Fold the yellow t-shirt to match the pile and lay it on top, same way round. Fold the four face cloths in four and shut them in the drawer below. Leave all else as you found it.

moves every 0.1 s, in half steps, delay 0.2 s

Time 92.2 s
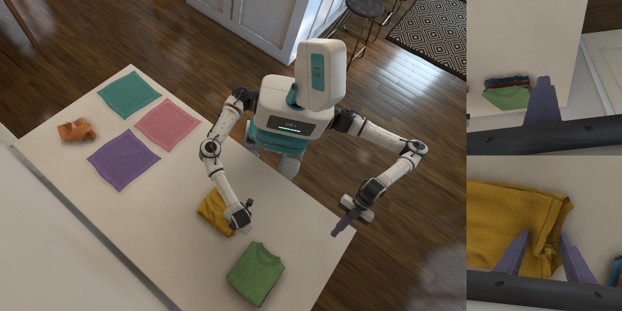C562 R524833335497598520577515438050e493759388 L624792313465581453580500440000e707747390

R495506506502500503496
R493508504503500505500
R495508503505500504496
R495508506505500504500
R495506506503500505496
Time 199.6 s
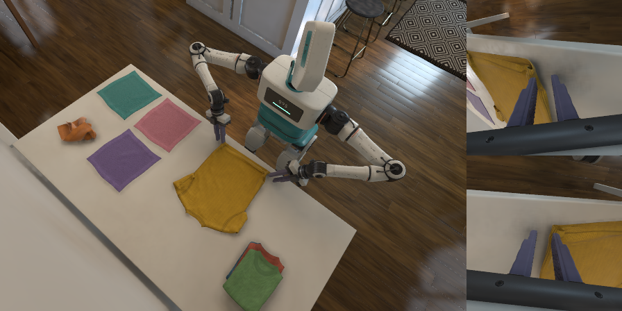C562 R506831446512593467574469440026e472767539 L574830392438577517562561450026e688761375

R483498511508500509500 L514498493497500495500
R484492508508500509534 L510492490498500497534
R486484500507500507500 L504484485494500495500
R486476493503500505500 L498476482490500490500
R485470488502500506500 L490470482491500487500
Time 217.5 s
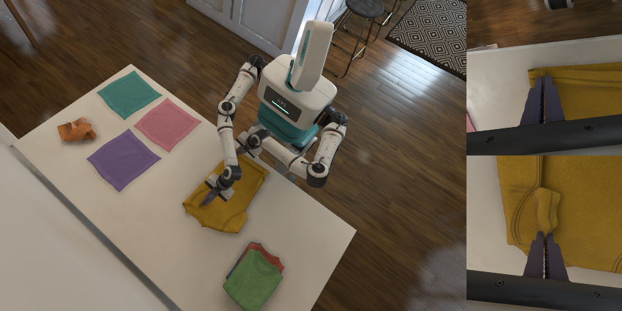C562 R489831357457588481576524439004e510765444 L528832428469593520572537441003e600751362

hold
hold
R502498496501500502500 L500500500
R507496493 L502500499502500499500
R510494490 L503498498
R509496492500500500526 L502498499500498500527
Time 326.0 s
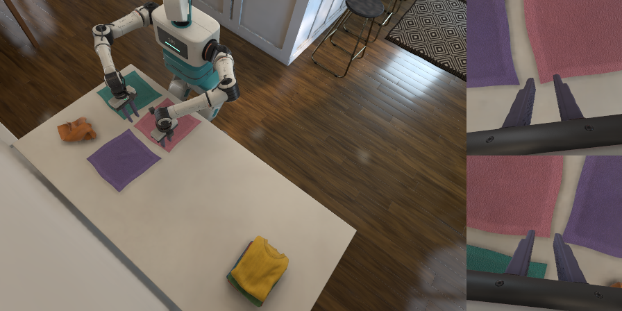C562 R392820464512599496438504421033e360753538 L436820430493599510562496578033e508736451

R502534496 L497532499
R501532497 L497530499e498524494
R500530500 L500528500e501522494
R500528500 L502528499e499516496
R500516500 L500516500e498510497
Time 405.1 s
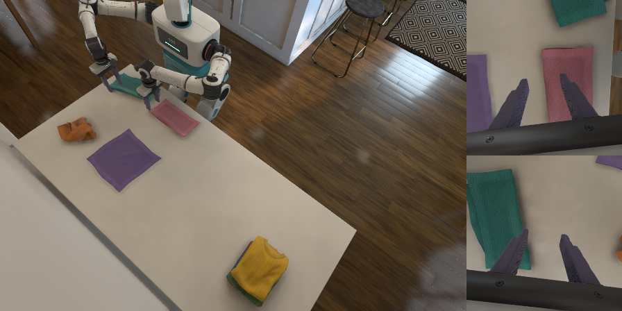C562 R365805502509599495438502422056e335740576 L417805474493600506559499581056e495735451

R518498444497500502500 L509496424500506500500
R518502442 L507502425500504500500
R519506439498502501500 L504506427
R518510437 L502512428497502499500
R515514437499504498500 L499514431498504501500
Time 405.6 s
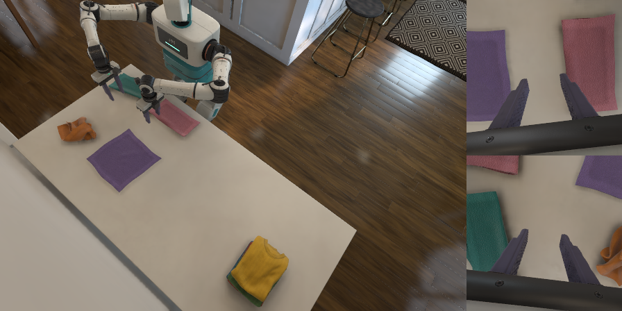C562 R371804486508600494438500422056e342740561 L419804453492599507562499578056e500739450

R517516436 L497516432
R517516436498502501500 L497516432498502501500
R517518436498504501500 L500518432497504499500
R516518434498504501500 L500518432
R516516434 L497516432500502500500
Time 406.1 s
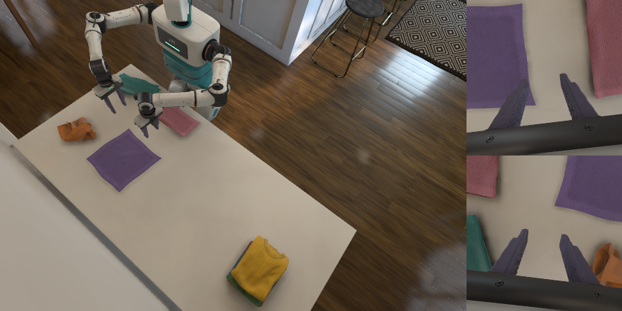C562 R376809468508599494435501424056e353744545 L419808434492599507565500576056e497743449

R516516434498502501500 L497516432500502500500
R514516435498504501500 L497516435498502501500
R514516439 L497516439497502499500
R509510460 L499510460497502499500
hold
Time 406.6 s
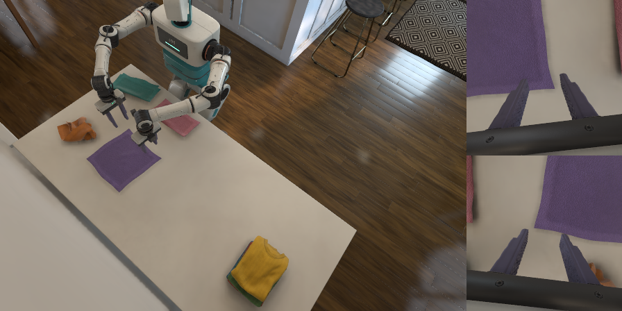C562 R380813450508599494433501425056e374749529 L419813416493599507566499575056e488747449

R498500497
L500498500
hold
hold
R499516498500502500500 L499518498
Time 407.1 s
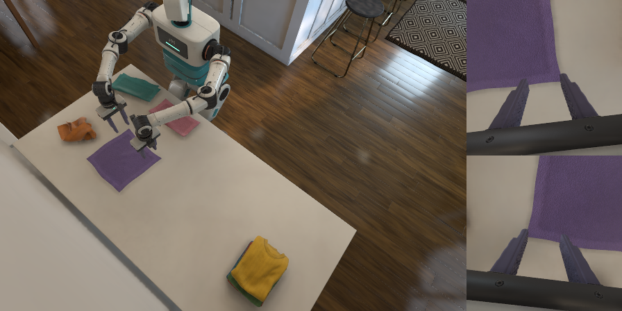C562 R380814448508600494433500425056e377750528 L419813414492599507567500574056e487747449

R498534497 L496536498
R498542497 L496544498
R498540497497500499500 L496542498501502502500e494512499
R499538498497502499500 L496540498
R496538498 L496538498
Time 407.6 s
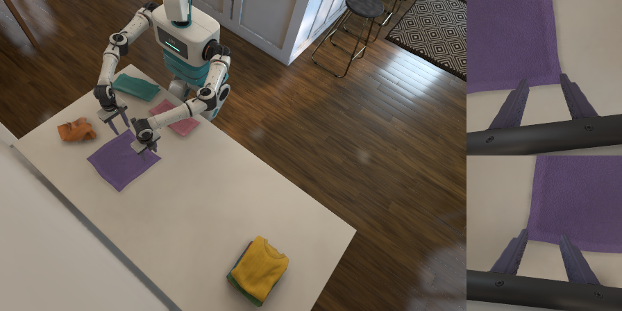C562 R380821448508599493433500426056e377754528 L418821413493599507567500574056e486751449

R498534497 L499534498
R502530499 L500530500
R500526500 L500528500
R498524501 L500526500
R500516500
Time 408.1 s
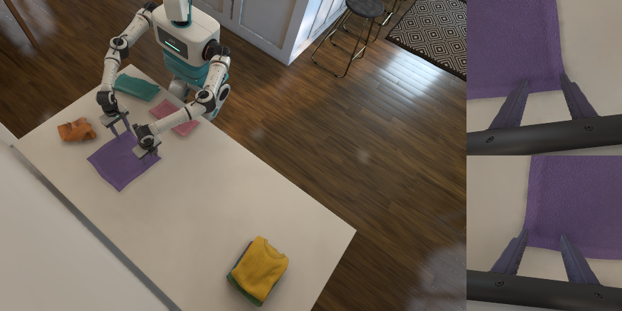C562 R380830447508599492432500427056e377759527 L417830413492599507567500574056e485755449

hold
L500500500
hold
hold
hold
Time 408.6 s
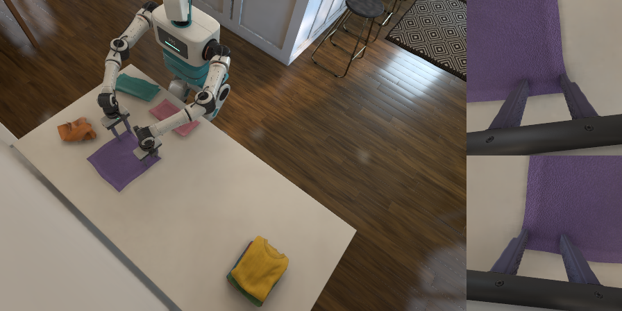C562 R379833447508599492432500427056e377760527 L417833413492599507567500574056e485756449

hold
L500502500
R500502500 L500504500
L500506500
R500502500
R500502500
hold
R500502500
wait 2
R504502502 L503504505
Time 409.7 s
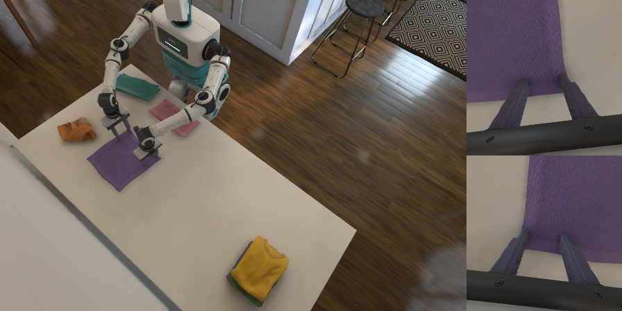C562 R379833447508599492432500427056e377760527 L417833413492599507567500574056e485756449

R510502510 L511504512
R516502516500498500500 L517504518500498500500
R516502516 L521504520
R517502515502498499500 L521504520502498499500
R518502516502498499500 L521504520
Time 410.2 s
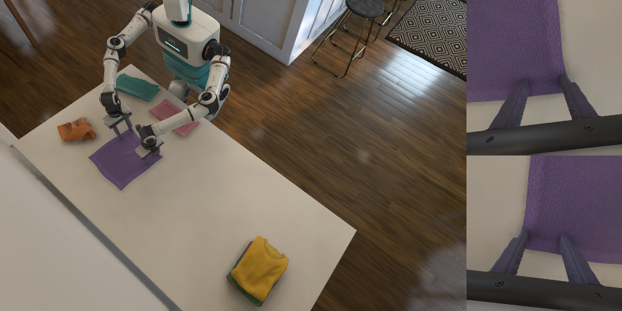C562 R383833451507599492433499426056e371759530 L421833417492599506567501574056e491755448

R517502518 L521506520502498499500
R517504518500498500500 L521506520
R517504515 L521506520502498499500
R517502515502498499500 L521506520
R517502518 L521506520502498499500
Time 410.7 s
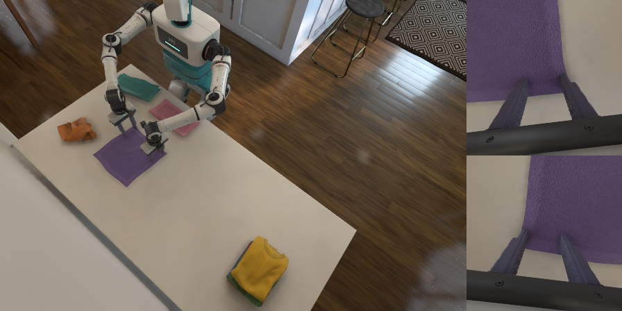C562 R387834455507599492434499425056e367758533 L426834422492599507566501575056e498754447

R517504518502498499500 L521506520
R517504518 L522506521502498499500
R518502516500498500500 L522506521
R517504518 L521506520502498499500
R516504516502498499500 L521508520
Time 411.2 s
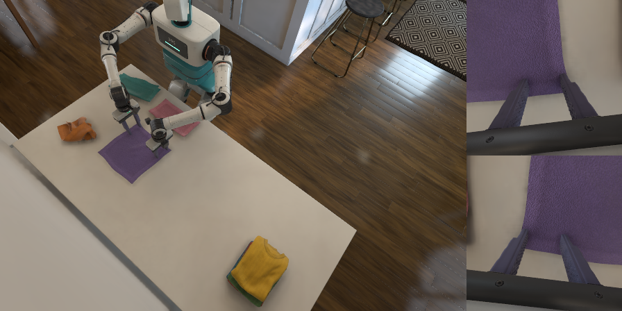C562 R391834459507599493435499424056e363756535 L430834426492599507565500576056e506754447

R516504516502498499500 L521508520502498499500
R518504516 L522506521
R518504516500498500500 L522506521
R518504516 L523508520502498499500
R516504516502498499500 L523506520
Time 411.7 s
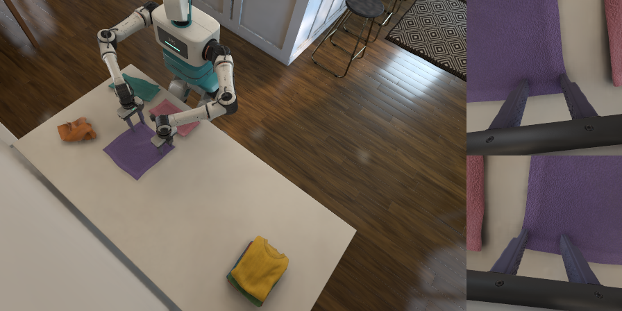C562 R396834464507599493436499423056e361755537 L435834431491599506564500577056e512753448

R516504516502498499500 L522506521501498497500
R517504518502498499500 L521506520
R517504518 L521506520502498499500
R513504513 L518506516
hold
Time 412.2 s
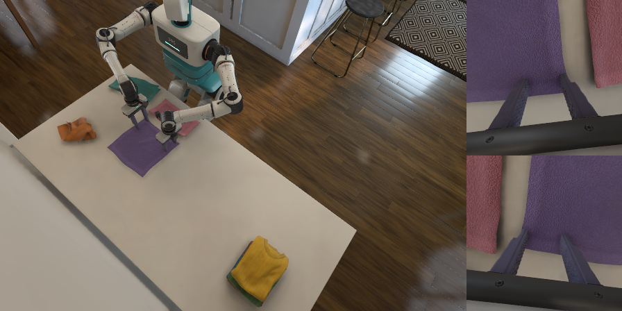C562 R400834468508599493438500422056e359755538 L440834436492599506562501578056e518753449

hold
hold
R500494500500498500500 L501496502
R497484499 L501486502502498499500
R492478496 L497482495
R488480489502500499497 L492482488500500500497
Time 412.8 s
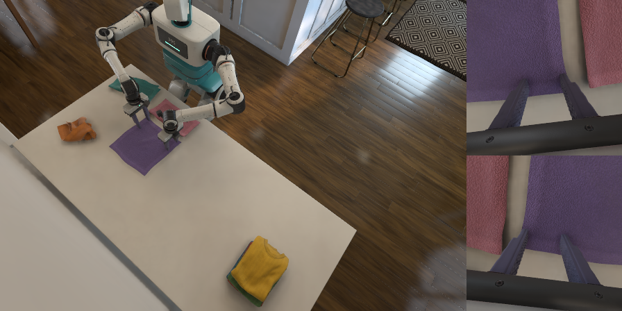C562 R401832469508599494438500421056e359754538 L441832437492599507562500579056e519753449

R480486477 L481486479
R473492468 L473490468
R466496460 L466496460
R464498457 L464498457
R465500459 L465500459
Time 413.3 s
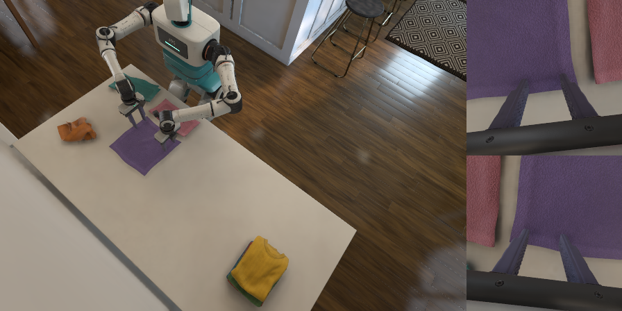C562 R395828462509599494438501421053e362754536 L436829430492599507562499579053e512752448

R470502463 L470504463
R475506471 L476508472
R482512481 L484512480
R489514488498500501500 L489514488
R492516491 L493514493
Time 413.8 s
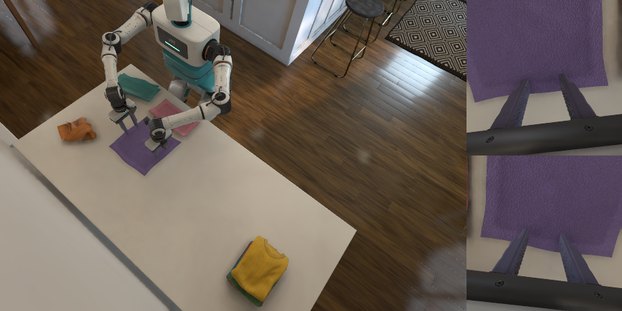C562 R387830454509599495438501421053e369757531 L428830422492599507562499579053e502754447

L497510495
hold
R500500500
hold
hold
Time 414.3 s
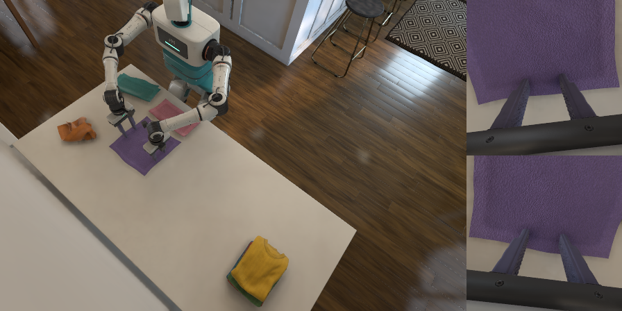C562 R386832453509599494438501421053e370758531 L427832421492599507562499579053e500755447

R501506502 L500502500
R503510505498500501500 L500504500
L500504500
hold
hold
L500502500
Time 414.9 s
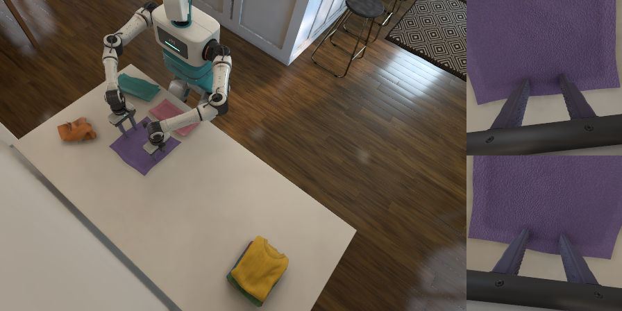C562 R386833453508599493438500421053e369758531 L427833421492599507562500579053e500755447

R500504500 L500504500
L500506500
L500508500
R500504500 L500508500
hold
R502504499
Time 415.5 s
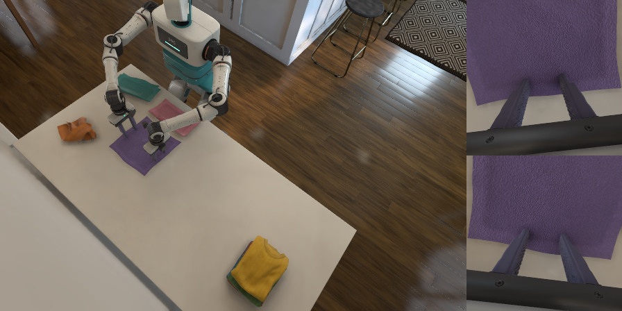C562 R386834453508599493438499421053e369759531 L427834421492599507562500579053e500755447

R502506499
hold
hold
R500506500500500500494 L500508500500500500495
hold
hold
L500506500
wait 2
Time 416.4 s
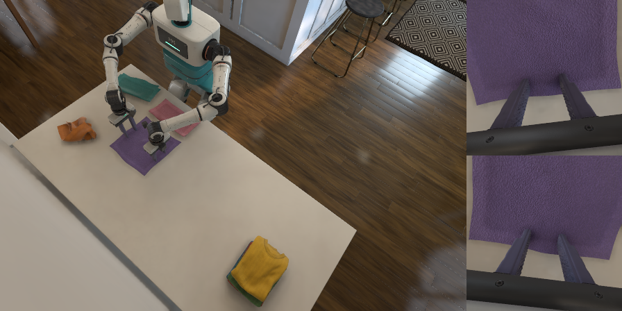C562 R386834453508599493438499421047e369759531 L427834421492599506562500579053e500755447

L500508500
hold
L500508500500500500497
R500508500
R500508500501500497495 L500506500500500500497
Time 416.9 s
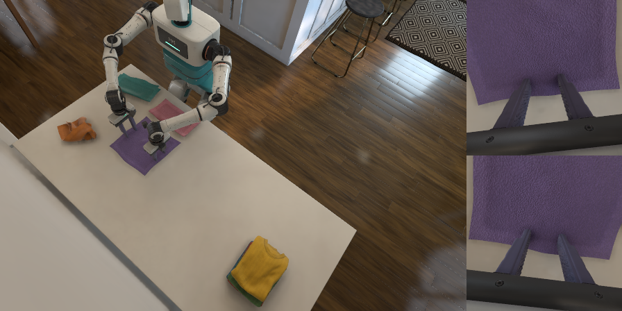C562 R386834453508599493438499421047e369759531 L427834421492599506562500579045e500755447

L500508500
R500506500500500500500 L500508500500500500497
hold
R500508500
R500508500500500500497
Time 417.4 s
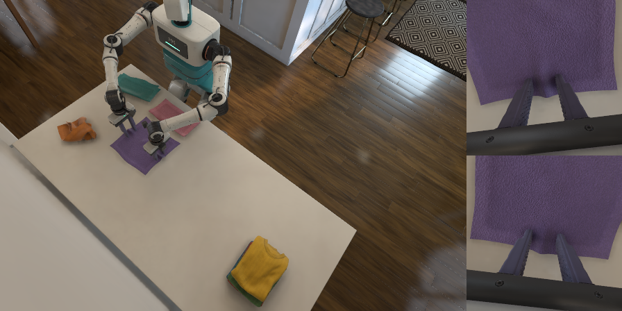C562 R387834453508599493438499421042e369759532 L427834421492600506562500579040e500755447

hold
hold
R500508500502500499497 L500508500502500499497
hold
R500508500500500500497 L500510500
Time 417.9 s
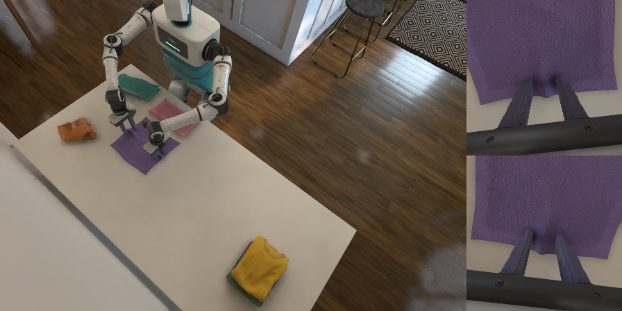C562 R387834453508599493438500421037e369759531 L427834421492600506562500579040e500755447

hold
L500508500501500502497
R500510500
R500508500502500499497 L501508502500500500497
hold
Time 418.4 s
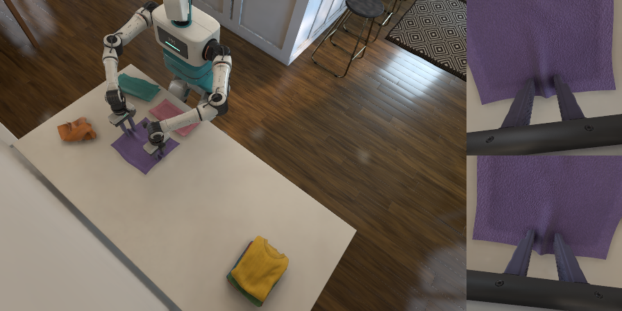C562 R387834453508599493438499421034e369759532 L427834421492599506562500579035e500756447

R500510500500500500497 L502510499502500499497
R500508500 L502508499
R500508500502500499497 L502508499500500500497
hold
R500506500500500500497 L500508500500500500497
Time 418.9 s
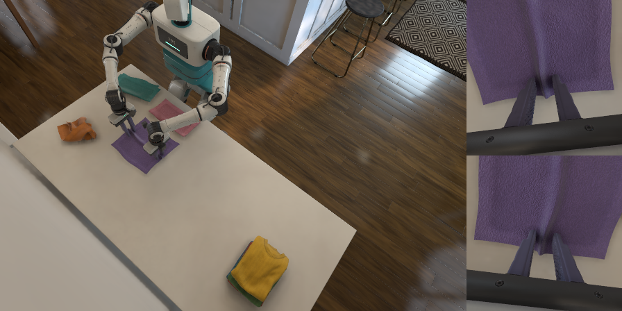C562 R387834453508599493438500421026e369759531 L427834421492599506562500579026e500755447

hold
R500508500500500500497 L500508500502500499496
hold
R500506500502500499497 L503508501500500500500
hold
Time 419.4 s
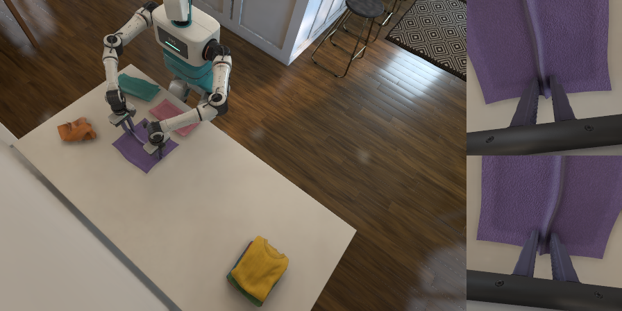C562 R387834453508599493438499421018e369759532 L427834421492599506562500579020e500756447

R500506500500500500496 L502508499500500500495
hold
R500506500500500500493 L500510500502500499492
hold
L501508502
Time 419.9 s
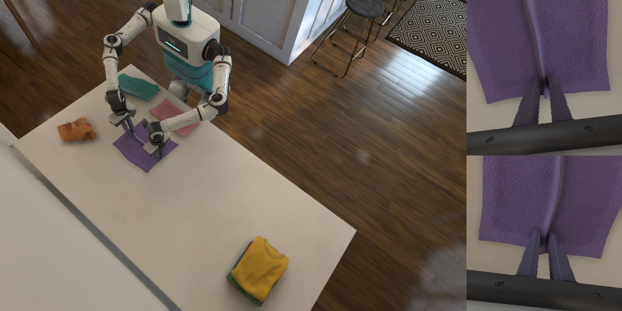C562 R387834453508599493438499421007e369759532 L427834420492599506562500579007e500756447

R499508498
hold
R499506498
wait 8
R499508498
hold
hold
R499506498
hold
hold
hold
hold
hold
R499508498
hold
hold
R499506498
hold
hold
hold
hold
hold
R499508498
hold
hold
R499506498
hold
hold
hold
hold
hold
R499508498
hold
hold
R499506498
hold
hold
hold
hold
R499508498
hold
hold
R499506498
hold
hold
hold
hold
hold
R497492499 L501494502
R496478498 L501480502
R496468498 L503470501
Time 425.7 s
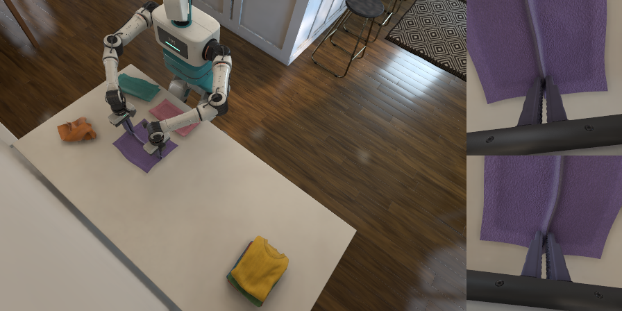C562 R387834453508599493438499421007e369758532 L427833421492599506562500579007e500755447

R499464498 L504464502
R499466498502500499500 L501464502500498500500
R497466499 L500466500
R497466499497500502500 L501466497498500504500
R499466498493500504500 L501466497495500506500
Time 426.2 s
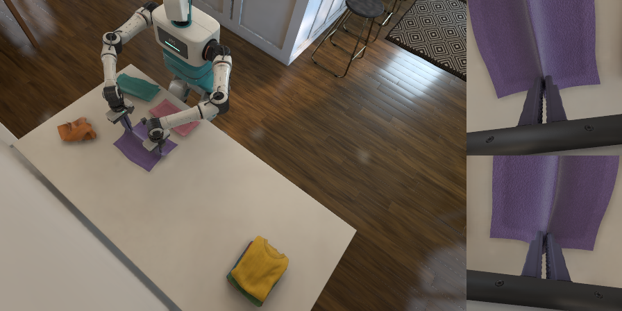C562 R386825453509599494438500421007e369754531 L427825421492599507561500579006e501752447

R499466498493500504500 L500468500493500504500
R499468498495500506500 L499466498493500504500
R497468499493500507500 L499466498492500506500
R497466499492500506495 L499466498492500506500
R499466498493500504500 L499468498493500504500
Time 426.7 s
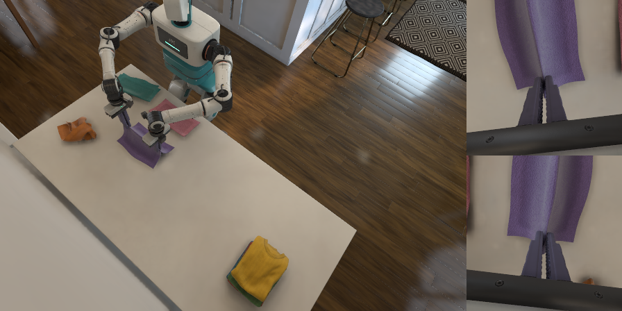C562 R386815452504599488439493421007e366748534 L427816420487599501561507579006e506748448

R498470497493500504500 L498470497493500504500
R497474495493500507500 L497474495492500506500
R495476496491500508500 L497476495491500508500
R497476495488500508500 L496476493490500510500
R496478493488500508500 L494478492488502508500
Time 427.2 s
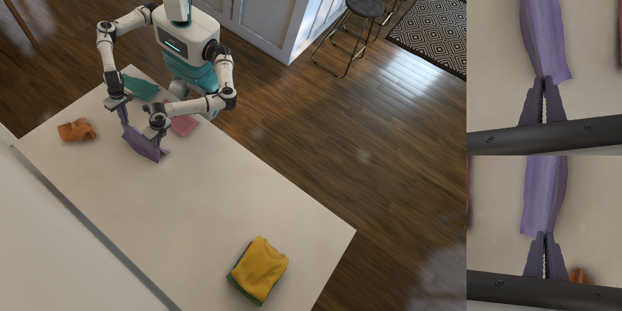C562 R385807452498598481439484422004e364742537 L426807420482598494560516578006e511745449

R493480493488500508500 L493480493488502508500
R493480493490500510500 L493480493490500510500
R496480493490502510500 L496480493490500510500
R496484493490502510500 L496482491488500508500
R493488493488500508500 L494490492490500507500
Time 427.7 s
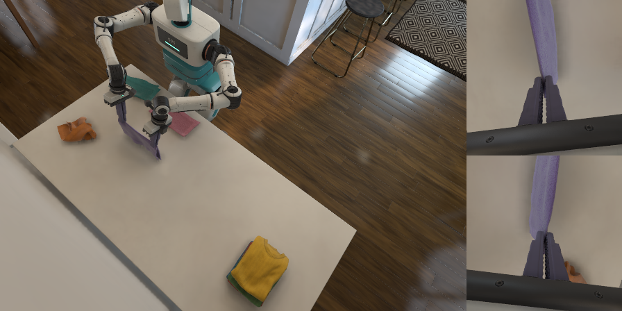C562 R384801450490595471441471425004e362738539 L425801418473595484559530575006e516744450

R493494493490500507500 L493494493492500506500
R494498492492500506500 L496498493492500506500
R494498492493500507500 L494500492493500507500e512496504
R493498493491500508500 L494502492493500507500
R494500495490500507500 L496498493492500506500
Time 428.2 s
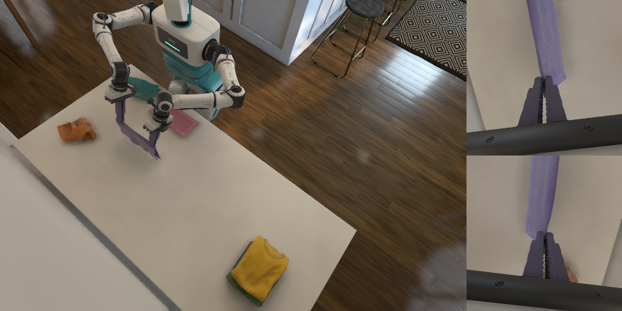C562 R382799448483591462443459428004e361736541 L423799415467591475556541572006e519744450

R497500495 L498500497495500503500
R499500498 L499500498498500501495
hold
hold
hold
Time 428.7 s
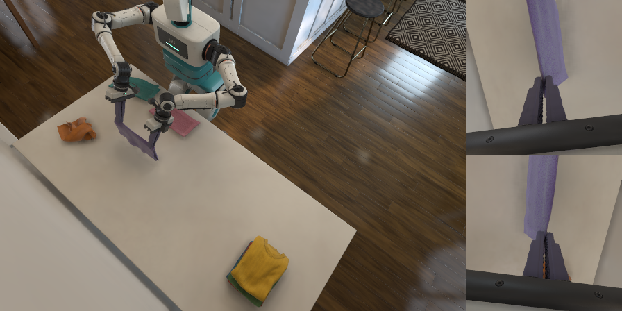C562 R381799447481589458444455430004e360736542 L422799414464589472555545570006e520744450

hold
hold
hold
hold
hold
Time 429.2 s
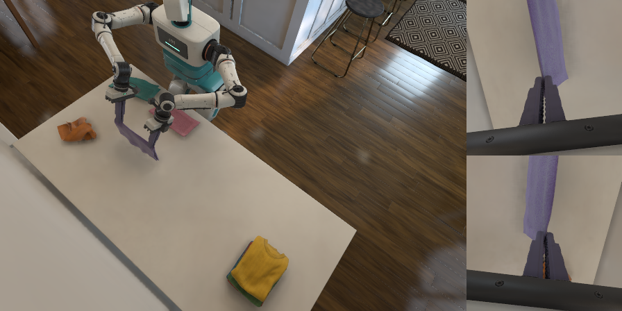C562 R381799447481589458444455430004e360736542 L422799415464589472555545570004e520744450

L500500500498500501500
hold
hold
hold
hold
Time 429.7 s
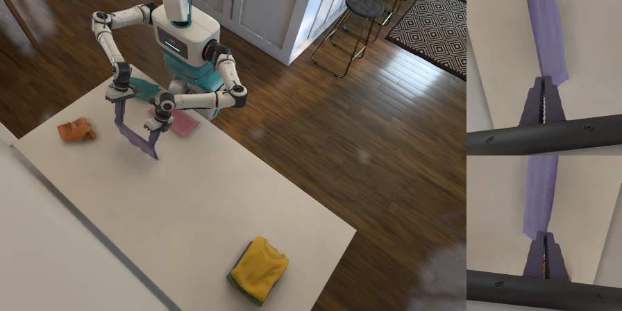C562 R381799447481589458444455430004e360736542 L422799415464589471555545570004e520745451

R502510503498500504500 L504510502498500501500
R506520508496500505500 L506520505497500502500
R508522512495500503500 L507522507495498503500
R509520513497500502500 L510520510495498503500
R510516515498500504500 L512516514495500503500
R513512515498500504500 L515512514
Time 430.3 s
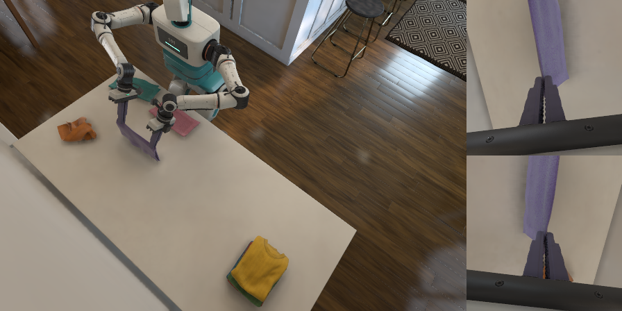C562 R383803449478587456446452431004e358737543 L424803416462587468554548569004e524747451

R514508517497500502500 L515508519497500502500
R513508520497500502500 L516508520497500502500
R515508522 L516508520497500502500
R516508520498500504500e501488504 L516506520497500502500
R516506520 L515506519497500502500
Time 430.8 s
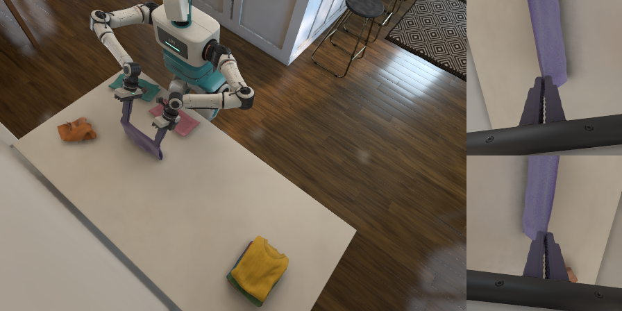C562 R387806454476585453447448433004e357736544 L428806422460585466553552567004e530749453

R516506520497500502500 L516508520497500502500
R515508522497500502500 L516510520497500502500
R515510522497500502500 L515510519497500502500
R515514519497500502500 L515514519497500502500
R515518519498500504500 L516518520497500502500
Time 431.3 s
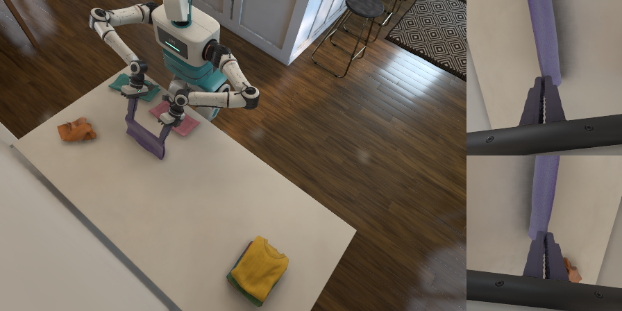C562 R391808460475583451448445434004e357734545 L432808427458583463552555566004e536751455

R516520520498502504500 L516520520497500502500
R516522520495502503500 L515520519498500504500
R516524520 L515522519497500502500
R515524519497498502500 L515524519495500503500
R512524518498500504500 L515526519
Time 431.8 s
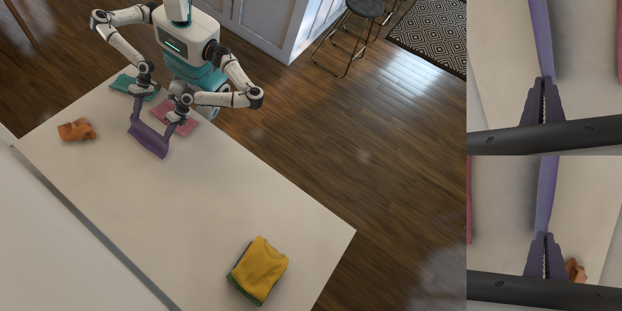C562 R396814466472581448449442436004e358735544 L437814433456581461550559564004e541754458

R512526518496500505500 L514524517497500502500
R514526517495500503500 L513526515495500503500
R513526515497500502500 L513526515
R510524515497500502500 L513526515497500502500
R510524515497500502500 L510524515497500502500
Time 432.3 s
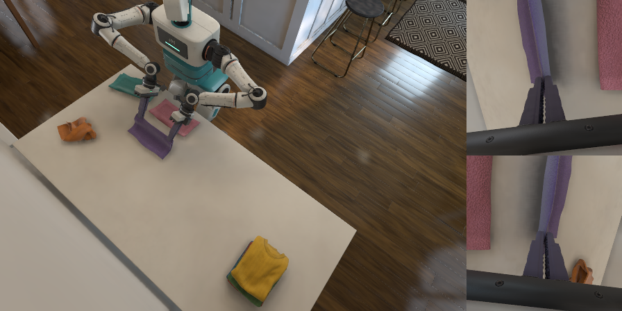C562 R400822470470578446451438438004e360738541 L441822438454578458548562562004e546757461

R510524515497500502500 L511524512497500502500
R509524513 L511524512
R510522510499500503500e514504488 L510522510498500501500
R508520512e512506489 L510522510
R508520512498500501500e509512492 L510520510498500501500
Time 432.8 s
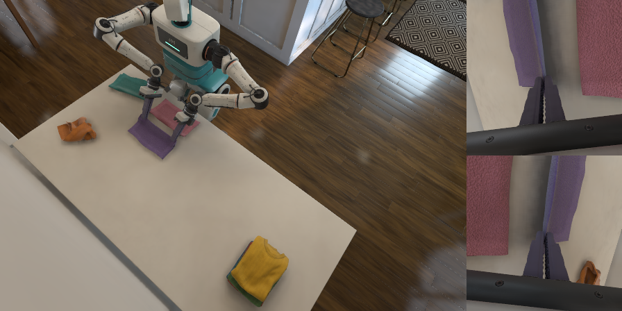C562 R402828474469577444453436439004e362742538 L443828441453576456547564560004e548760462

R507520510498500501500 L507518510
R504512507 L504512507
hold
hold
hold
